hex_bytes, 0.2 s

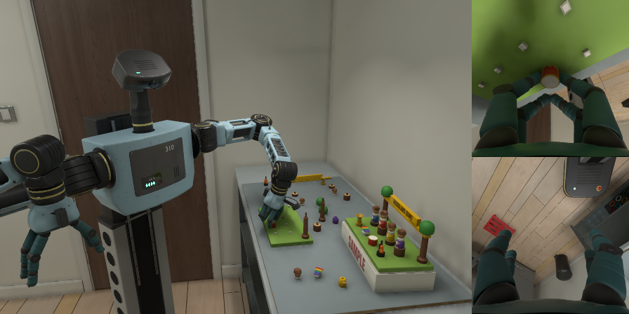R -366 382 565, 0 100 0, 65 0 76, 112, tips 19 -66 131, 19 66 131, -19 66 131, -19 -66 131. L 95 602 1085, -26 95 17, -54 0 -84, 20, tips 18 18 131, 19 -19 131, -19 -7 127, -19 7 127. Base. Camera 652, -1 30 95, 100 5 0

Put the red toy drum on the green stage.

800800800800800800000800800800800800800800800800800800800800800800800800800C547FF8A182980070F8508007B281280084E812800800800
